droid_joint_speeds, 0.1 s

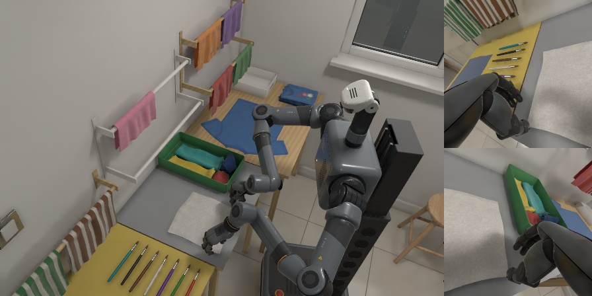R joints 71 29 -89 117 56 -108 161, 433 11 69, -2 10 -100, 54 -83 -9, 36, tips 16 21 124, 26 73 125, 6 73 125, -15 73 121. L joints 25 70 -52 129 28 -79 94, 499 234 68, -7 -8 -99, -89 -44 10, 36, tips 17 -21 124, 26 -73 125, 6 -73 125, -15 -73 121. Torso joints 618. Base. Camera 465 1039 1346, 4 -73 -68, -99 -12 7

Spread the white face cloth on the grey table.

[0.11, 0.09, -0.20, 0.16, -0.28, 0.22, -0.41, 0.63, 0.000, 0.000, 0.000, 0.000, 0.000, 0.000, 0.000, 0.000, 0.000, 0.000, 0.000, 0.000, -0.06, 0.24, 0.00, 0.07, 0.04, 0.57, -0.52, 0.63, 0.000, 0.000, 0.000, 0.000, 0.000, 0.000, 0.000, 0.000, 0.000, 0.000, 0.000, 0.000, 0.003, 0.000, 0.000, 0.00]
